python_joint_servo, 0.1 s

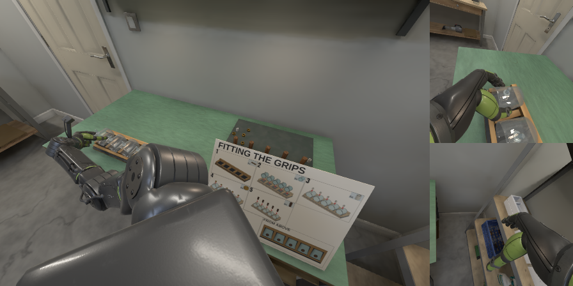R joints 123 40 -80 88 -93 97 -133, 504 -189 506, 0 0 -100, 100 0 0, 96, tips 15 -12 123, 21 106 124, 4 106 125, -13 107 122, -28 104 102. L joints -39 30 126 47 57 -51 18, -238 818 76, 62 48 -62, 67 -73 11, 52, tips 15 -13 124, 24 -78 126, 6 -82 125, -10 -43 56, -22 -41 51. Torso joints 444. Base. Head 66 46. Camera 52 76 614, 28 63 -72, 91 -41 0
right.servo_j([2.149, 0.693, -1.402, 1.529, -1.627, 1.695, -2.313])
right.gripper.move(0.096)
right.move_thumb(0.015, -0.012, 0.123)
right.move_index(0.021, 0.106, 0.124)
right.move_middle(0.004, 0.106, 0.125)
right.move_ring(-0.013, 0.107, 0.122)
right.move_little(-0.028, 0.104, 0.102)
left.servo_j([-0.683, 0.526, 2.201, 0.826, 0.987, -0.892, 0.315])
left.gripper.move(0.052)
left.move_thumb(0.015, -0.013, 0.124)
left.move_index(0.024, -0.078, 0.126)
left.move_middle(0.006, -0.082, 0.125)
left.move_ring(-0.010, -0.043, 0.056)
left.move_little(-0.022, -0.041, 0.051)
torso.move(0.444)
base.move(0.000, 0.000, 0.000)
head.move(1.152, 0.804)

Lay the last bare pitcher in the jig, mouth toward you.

left.servo_j([-0.685, 0.529, 2.203, 0.813, 0.992, -0.888, 0.305])
left.gripper.move(0.037)
left.move_thumb(0.018, -0.048, 0.116)
left.move_index(0.022, -0.060, 0.122)
left.move_middle(0.006, -0.062, 0.120)
left.move_ring(-0.010, -0.042, 0.056)
head.move(1.150, 0.803)
